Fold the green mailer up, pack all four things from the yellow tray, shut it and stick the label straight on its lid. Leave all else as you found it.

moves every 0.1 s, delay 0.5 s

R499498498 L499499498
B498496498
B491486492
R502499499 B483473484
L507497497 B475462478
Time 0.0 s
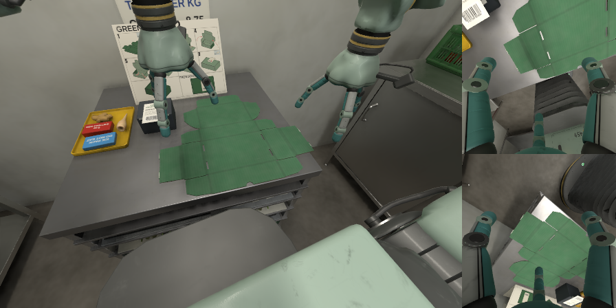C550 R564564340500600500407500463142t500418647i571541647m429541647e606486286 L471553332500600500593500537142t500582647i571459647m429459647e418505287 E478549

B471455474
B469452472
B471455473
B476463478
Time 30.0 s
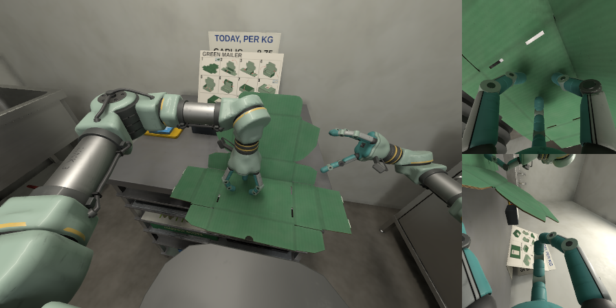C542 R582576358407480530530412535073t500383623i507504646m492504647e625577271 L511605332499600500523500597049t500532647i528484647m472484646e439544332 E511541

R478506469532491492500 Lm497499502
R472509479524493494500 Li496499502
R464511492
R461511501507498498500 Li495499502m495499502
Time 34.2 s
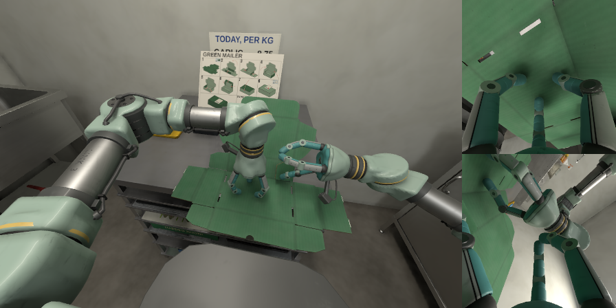C542 R537573331403499523495403475072t500386625i507504646m492504647e632579260 L514606332501600500521499598050t500534647i526482646m470483647e443547334 E511541

R533494449t500501501 Li506502502
R525496456t500500499 Lt500499500
R514498471t500497497
Li507502502
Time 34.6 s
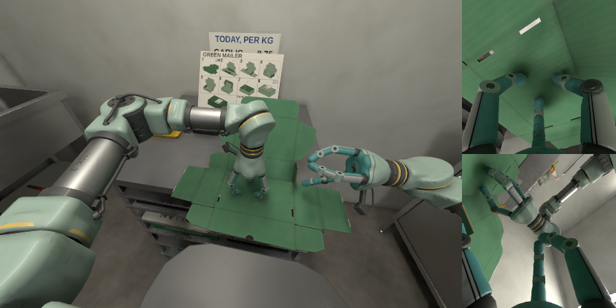C542 R551568318401497515498405470073t500383623i507504646m492504647e638576248 L514606332501600500521500598050t500534647i527482646m471483647e443547334 E511541

hold
hold
Lt500499500i507503502m494499502
R501501498500500501500 Li507503503
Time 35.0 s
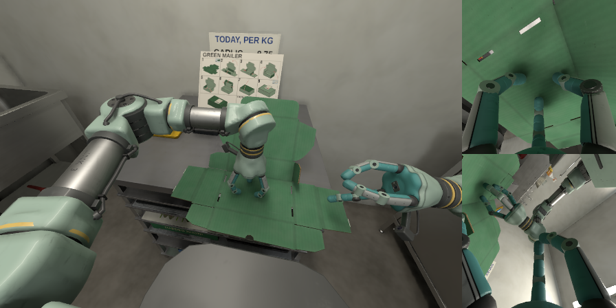C542 R562566304401497515498405470072t500386625i507504646m492504647e643569231 L514606332501600501521499598050t500534647i527483646m471483647e443547334 E511541

R511508486499501510500 L497512501500500501500i508503503m494499503
R523517472498504521500 L498510503500499501500t500498500
R533525461497506529500 L498508504500498501500
R536530458497507532500 L498506505501498500500i509503502
R531536461497508533500 L498506505501498500500i508504502m493500502
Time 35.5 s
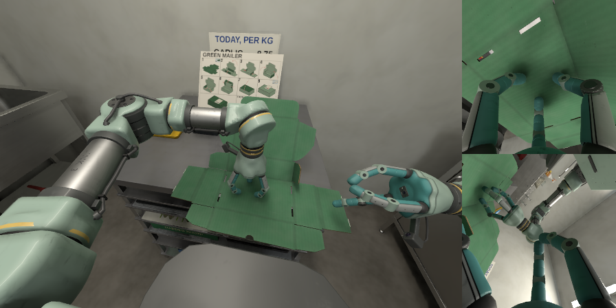C542 R563566302401497514499405470074t500382622i507504646m492504647e644567227 L514606332501600500521500598050t500534647i527483646m472483646e443547334 E511541

R523543466497508534500 L497505505i508504502
R513550472497508534500e489547500 L497500504t500501500m492502501
R503552478497508533500e484560505 L498495504i506503501m493503501
R483542488498506525500 L498495505
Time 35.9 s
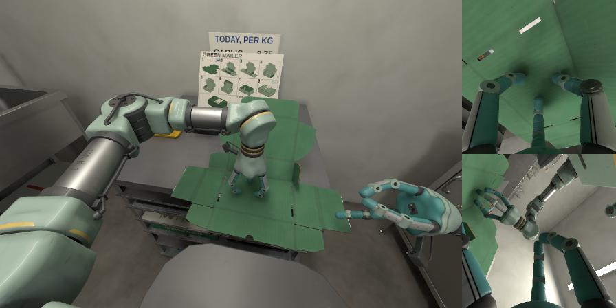C542 R568570294403480517515405471074t500382622i507504646m492504647e644566219 L514606332500600499520501598049t500533647i528483647m472482647e444547334 E511541

R463527498499503516500 L498496504i503501500m500502500
R447512507 L498501502i497498499m505500499
R439503513 L498506501i494497498m506500498
R437499516500500500500 L499511500
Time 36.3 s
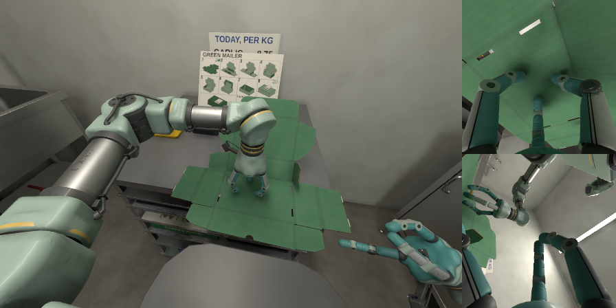C542 R577583283419448526546416472074t500382622i507504646m492504647e643572214 L514606333500600499518501598052t500532647i530484648m470481648e443547334 E511541

R439497516 L499513500i496499499
R456497512 L499513500i496499500m502500500
R475498507 Lm503500500
Li495499501
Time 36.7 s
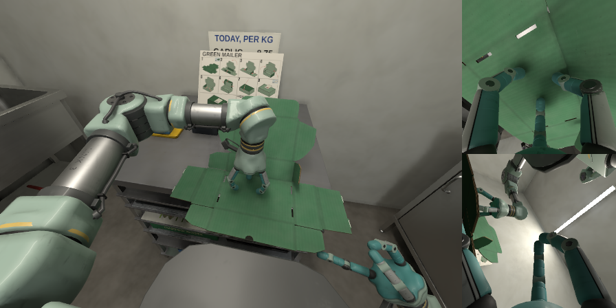C542 R570593281434431531563428471074t500382622i507504646m492504647e637590216 L513605334500600500518500598055t500533647i534486648m467484648e443546333 E511541

Li494499501m503501501
Li493499501m504501501
R499499500
R498493498 Li492499501
